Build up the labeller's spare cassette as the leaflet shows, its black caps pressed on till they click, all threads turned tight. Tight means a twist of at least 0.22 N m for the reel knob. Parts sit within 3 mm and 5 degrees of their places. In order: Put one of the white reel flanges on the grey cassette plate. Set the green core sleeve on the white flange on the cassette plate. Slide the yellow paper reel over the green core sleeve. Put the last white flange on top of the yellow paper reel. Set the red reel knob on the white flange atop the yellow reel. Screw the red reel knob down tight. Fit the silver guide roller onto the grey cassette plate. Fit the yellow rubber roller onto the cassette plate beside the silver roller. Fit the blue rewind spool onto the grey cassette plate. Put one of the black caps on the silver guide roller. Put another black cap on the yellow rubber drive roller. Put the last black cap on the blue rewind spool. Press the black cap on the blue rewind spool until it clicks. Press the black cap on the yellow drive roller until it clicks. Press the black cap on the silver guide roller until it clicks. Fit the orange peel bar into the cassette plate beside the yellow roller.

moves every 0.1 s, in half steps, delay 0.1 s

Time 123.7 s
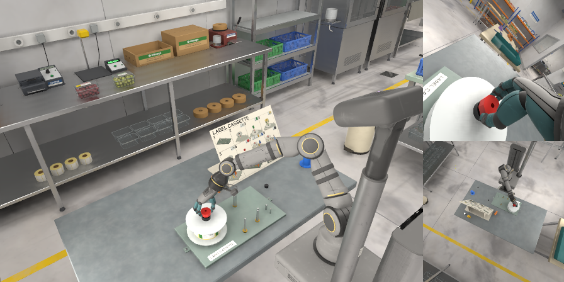C533 R484732474500600500407500464032t513518604i518563605m503563605e580657476

R500502500501588499500
R499502501501602499500m501485496
R500500503500602500500t507532488i498479494e462450365
R500500506500602503500t509530490i497481495m500486497
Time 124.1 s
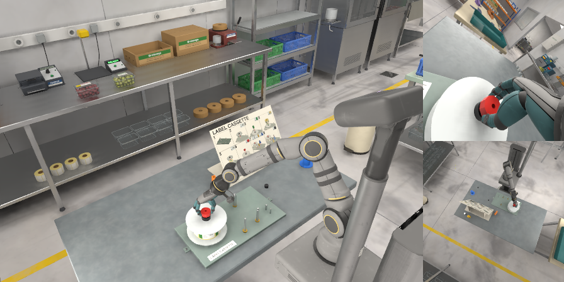C533 R483732473501600500400501505031t509518604i520561605m504563605e577648461

R502498507500592503500t510527491i497483496m499487497e466486402
R502498507501564501500t510524492i497485496m499488497
R503498508501536501500t511522494i498486497m499488497
Rt512520495i498487497m500489497
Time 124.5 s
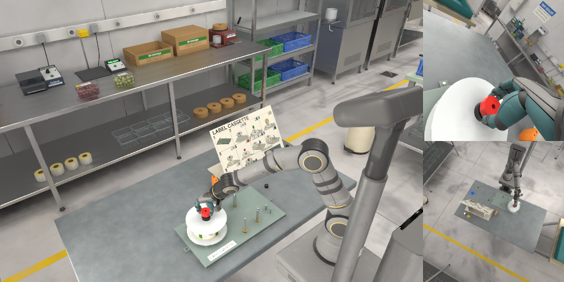C533 R483732473500600499416500554032t507518604i519562605m504564605e571644444

Rt512520495i498488497m500490497
Rt512520495i497489497
Rt511522494i497487497
Rt507517496i498490498m500492498
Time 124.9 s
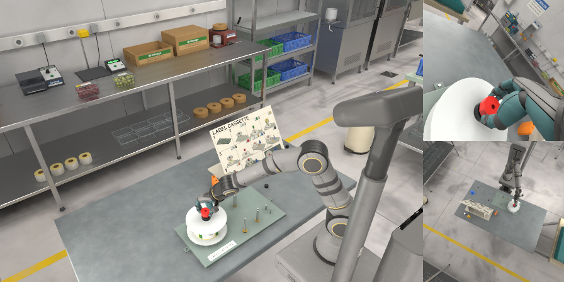C533 R483732473499600500419500558032t510517604i519561605m504563605e571644442

Rt501505500i500497500m500498500
Rt499499500i500501500m500501500
Rt499499500i500501500m500501500
Rt500498500i500502500m500502500
Rt500498500i500502500m500502500
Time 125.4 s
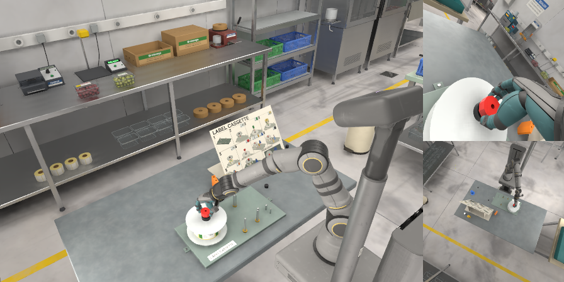C533 R483732473499600500419500559036t510515604i520564606m504565606e571644442

Rt500493500i499505500m500506500
Rt501493500i498507500
Rt502495500i498504500m499502500
hold
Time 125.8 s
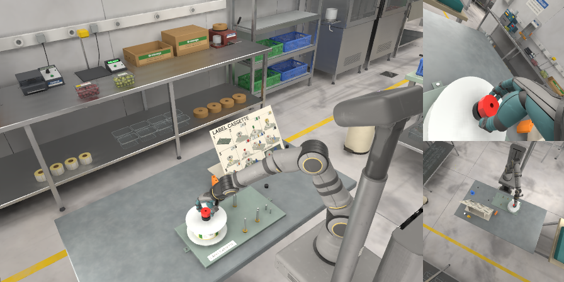C533 R483732474500600500420500560046t510510604i519569606m504570606e570644442

Rt502500500
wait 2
R501496501
R501492501
R501476501
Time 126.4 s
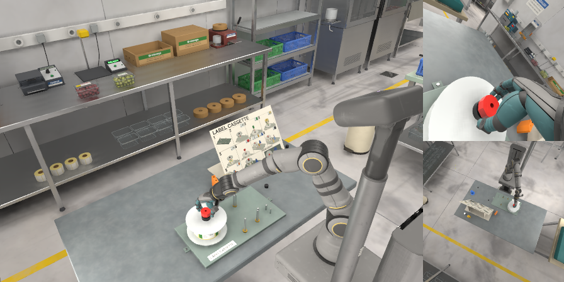C533 R483732474500600500420500560049t512509604i518570606m503570606e570644442

R501458501
R501438501
R501428501
R501436501
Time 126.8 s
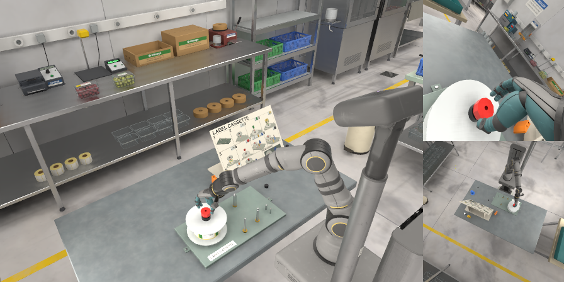C533 R483726474500600500420500560049t512509604i518570606m503570606e573642442

R501452501
hold
R501488501
hold
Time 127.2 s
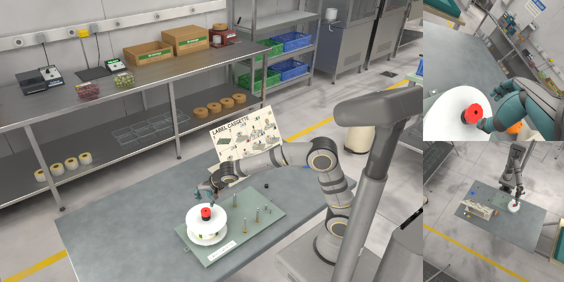C533 R483717474500600500420500560049t512509604i518570606m503570606e577641442

hold
hold
hold
B499495500
B498486500
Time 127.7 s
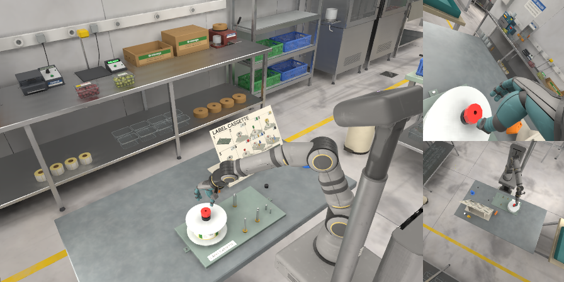C533 R483716473500600500420500560049t512509604i518570606m503570606e577641442

R504498504 B497477500
B497468501
B496460501
B495453501
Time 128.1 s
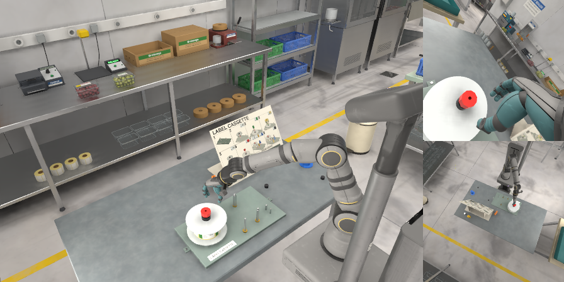C533 R493716479500600500420500559049t512509604i518570606m503570606e585641446

B493447501
B493441501
B492436501
B492433501
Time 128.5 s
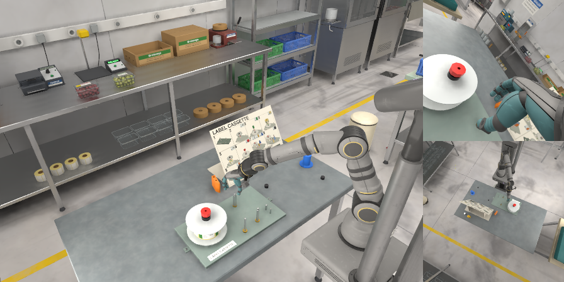C533 R514716490500600500419500559049t512509604i518570606m503570606e605641456

B492431501
B492430501
B492431501
B492432501
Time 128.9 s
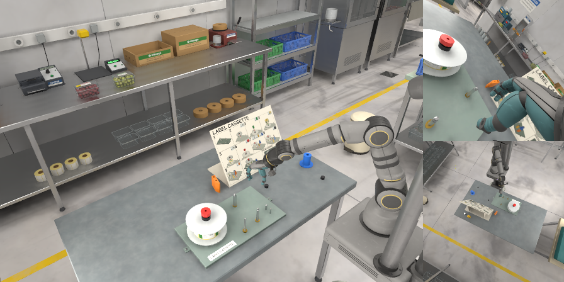C533 R540716504500600500419500559049t512509604i518570606m503570606e631641470

B493435501
B493439501
B493445501
B494451501
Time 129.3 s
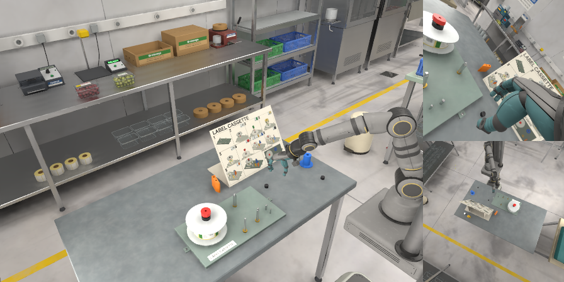C533 R564716517500600500419500559049t512509604i518570606m503570606e655641484

B495458501
B496466501
B497474501
B498483500
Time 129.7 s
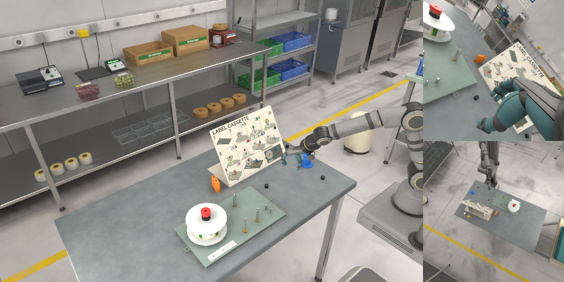C533 R580716524500600500419500559049t512509604i518570606m503570606e672641493

B499492500
B500496503
B501494508
B502488515
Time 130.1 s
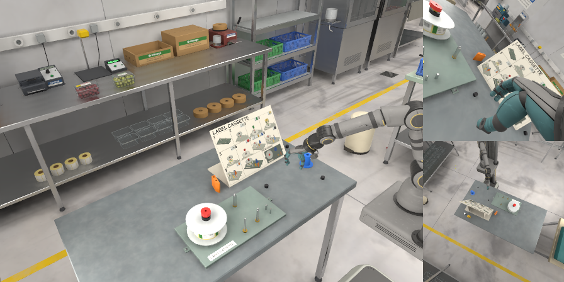C533 R582716525500600500419500558049t512509604i518570606m503570606e676641495

B503482522
B504476529
B505470536
B506465542
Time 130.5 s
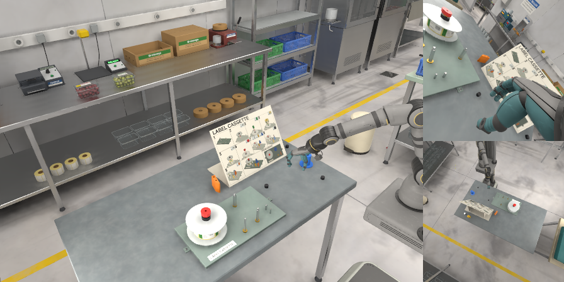C533 R585716522500600500415500552049t512509604i518570606m503570606e680641498

B507460548
B507456554
B508451559
B510447564
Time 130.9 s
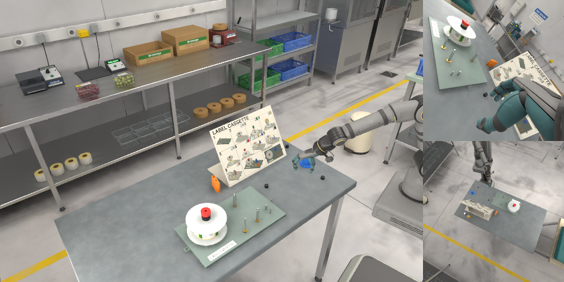C533 R591716516500600500408500539049t512509604i518570606m503570606e689641506

B511444568
B512441572
B512438576
B513435579
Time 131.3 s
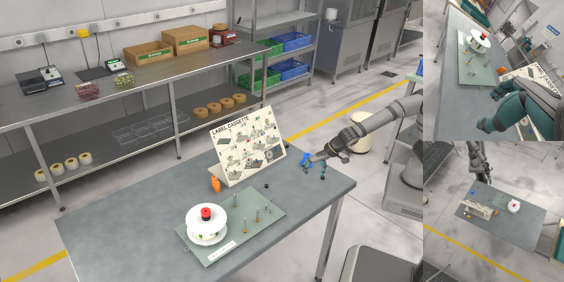C533 R601716510500600500402500519049t512509604i518570606m503570606e698641520

B513433581
B514432583
B514431585
B514431585
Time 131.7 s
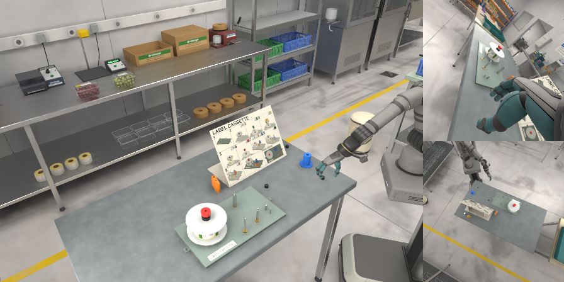C533 R615716505500600500400500494049t512509604i518570606m503570606e706641539

B514430585
B515431585
B514431584
B514433582
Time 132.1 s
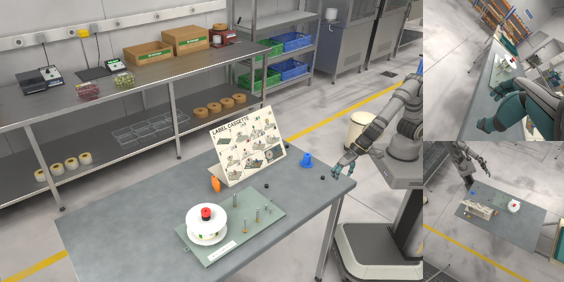C533 R630716504500600500405500469049t512509604i518570606m503570606e710641559

B513435580
B513437577
B512439573
B511443570
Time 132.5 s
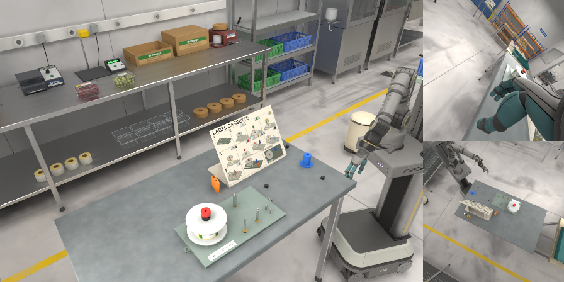C533 R643716506500600500415500447049t512509604i518570606m503570606e708641579

B510447566
B509450561
B508454555
B507459550
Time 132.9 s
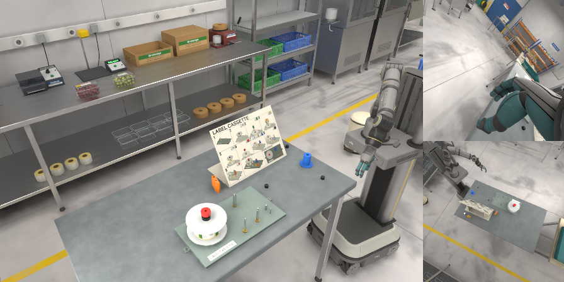C533 R654716510500600500427500432049t512509604i518570606m503570606e703641595

B506464544
B505469538
B504474531
B503480524
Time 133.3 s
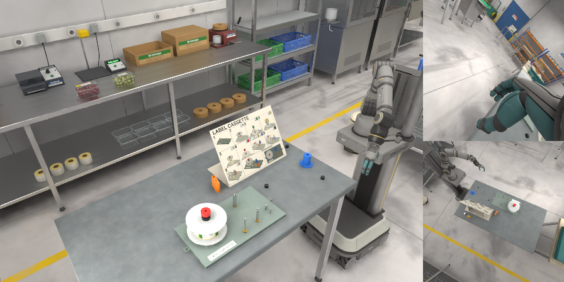C533 R660716514500600500436500423049t512509604i518570606m503570606e698641605

B502485518
B501491511
hold
hold
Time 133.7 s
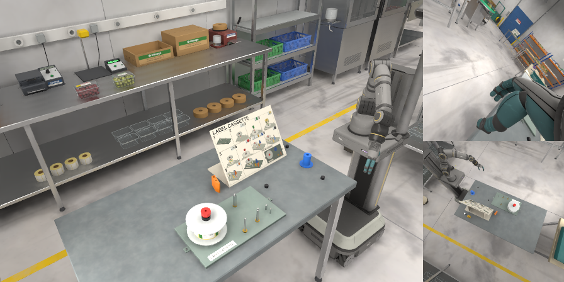C533 R662716516500600500440500420049t512509604i518570606m503570606e695641609

R499500501
R491502516499508499500
R480504536496516496500
R461508565491530492500t500501500i500499500
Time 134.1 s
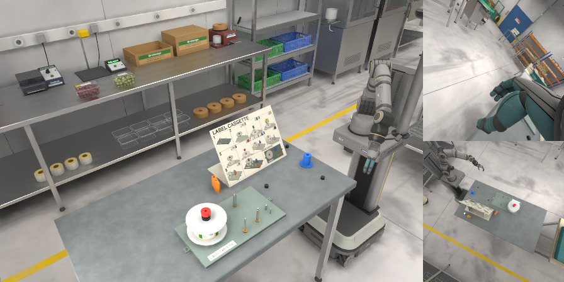C533 R661717517500600499438500422049t512509604i518570606m503570606e695640609

R443512592488542489500
R427516612487552488500
R419518621485556486500t500501500i500499500m500499500
R416518624484556488500
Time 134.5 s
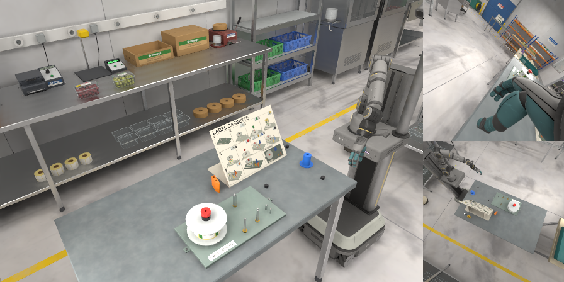C533 R652719532505599491420499440048t512509604i518570606m503570606e697638617

R417520625483556489500
R419520627483552492500
R420518625481550493500t500501500
R422518627482548496500i500499500m500499500
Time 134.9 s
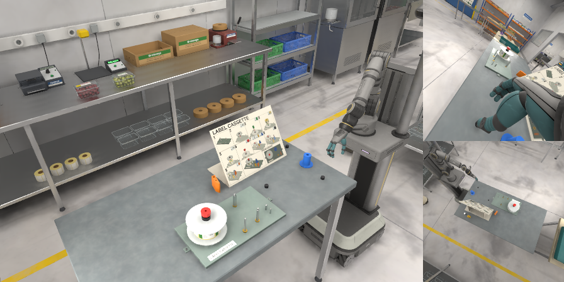C533 R638722553507597478405500469046t513510604i518569606m503569606e700636626

R423518628482544496500i499500500
R426520631483540498500t500505500i500497500m500498500
R430518626483536498500t500501500i500500499m500499500
R442514608484530499500i500499500
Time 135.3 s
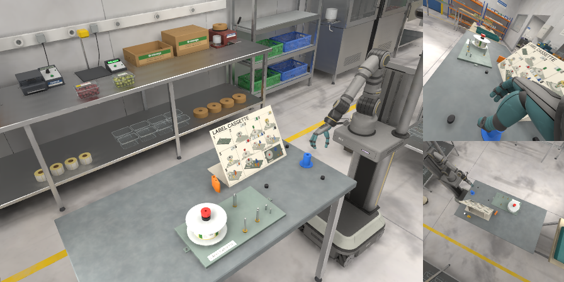C533 R625726575502594466400500494043t513512605i518568606m503568606e701636631

R456510585489522500500
R465506569492516500500
R466506562493514502500e486502520
R465506566492514500500e481502529
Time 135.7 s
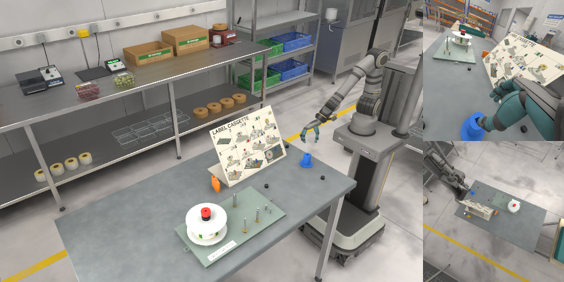C533 R617727590496591459400500508043t513512604i518567606m503567606e700636633

R462508572490514502500e477504533
R461510579490516502500e476504537
R459514587490516502500i500499500e473508543
R452516603487518502500e469516565
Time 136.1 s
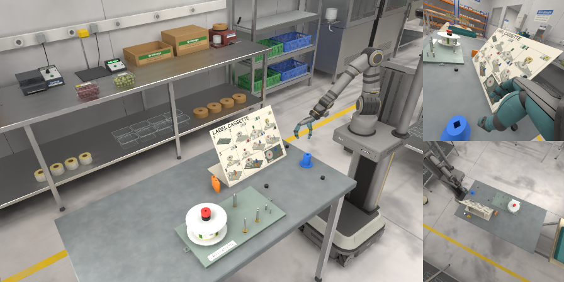C533 R611728602492589454401499516043t513512604i518567606m503567606e697636639

R447520623484518502500t500501500m500499500e469528591
R446522636483518503500e472542617
R447526640483516503500e483560635
R446528639485514505500
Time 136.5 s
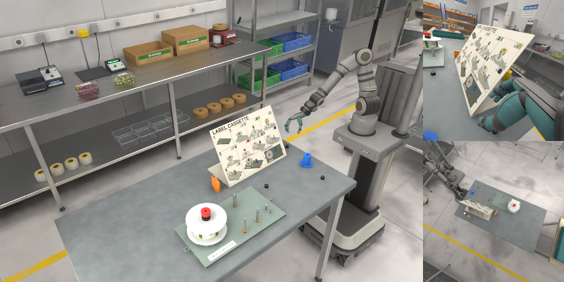C533 R602731622486584447403500526042t513512604i518567606m503567606e692641654

R440526633485512505500i500499500
R427526621483510506500
R411524609483510506500m500499500
R392526588483508506500
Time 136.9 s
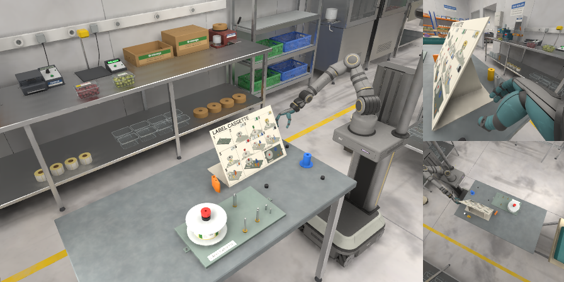C533 R591736644480577440405500532041t513512604i518566606m503566606e691659681

R379526567483506506500
R370526545485504505500e415622514
R366522525487504505500e400588483
R370518506489504506500e391560461
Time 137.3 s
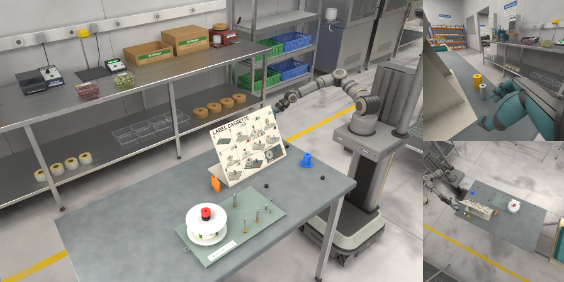C533 R570740656476571433406501534041t513512604i518566606m503566606e683685693

R385512496492504506500e404544453
R415506494493502504500e429530458
R446500493e452516469
R472498495
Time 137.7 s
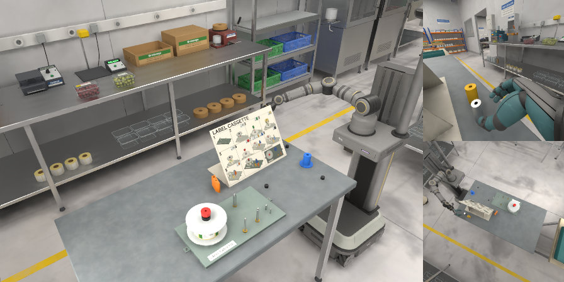C533 R552743656474567430406501535041t513512604i518566606m503566606e667695686

hold
R496498496
hold
hold
hold
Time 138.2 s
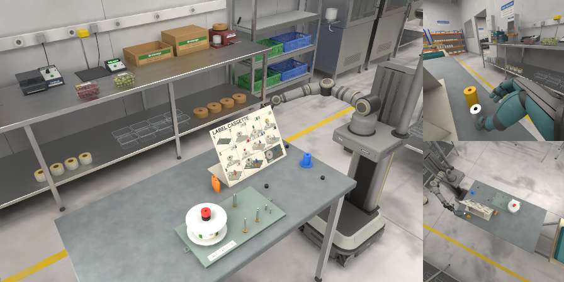C533 R550743656473566430407500536041t513512604i518566606m503566606e664696684

hold
R500498497
hold
hold
R500500497
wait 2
R498504493
R497510489
R494522480e486498489
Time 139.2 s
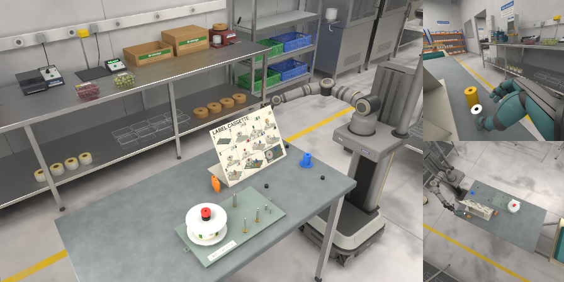C533 R550743655473566430407500536041t513512604i518566606m503566606e664696684

R489530473e484500485
R486536468e480502481
R486536468
R489532473
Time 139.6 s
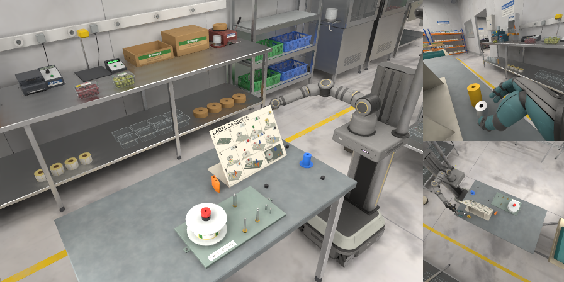C533 R548747651473566430407500536041t513512604i518566606m503566606e661696681

R494522480
R497512489
hold
hold
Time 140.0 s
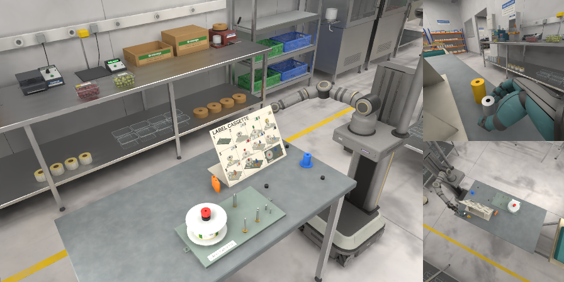C533 R547752648473566430407500536041t513512604i518566606m503566606e659698679

Rt500503500i500496500m500496500
Rt500508500i500491500m500491500
Rt500512500i500487500m500487500
Rt500511500i500488500m500489500
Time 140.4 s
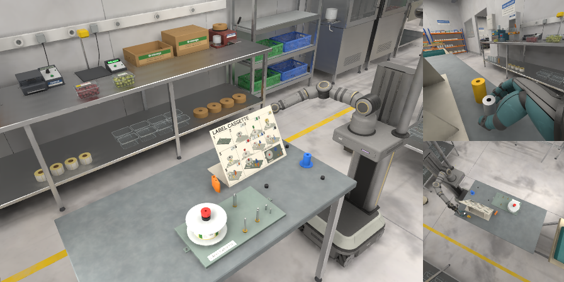C533 R547752648473566430407500536035t513515605i518562606m503562606e659698679

Rt500509500i500493499
Rt500500499i500498499m500498499
Rt501508498i500494498m500497498
Rt501515495i499489497m500494497
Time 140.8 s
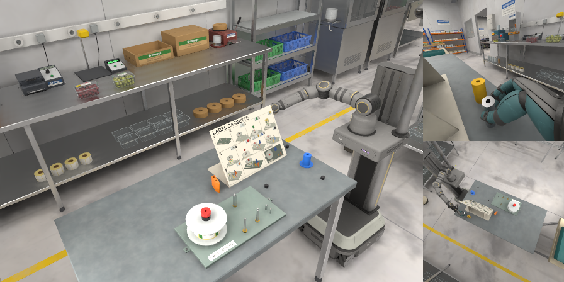C533 R547752648473566430407500536019t513522605i518553606m503553606e659698679

R500498500t502521493i499487495m500493497
R500492500t502519493
R500482500t501520493i500487495m501492497
R499462499t501519494
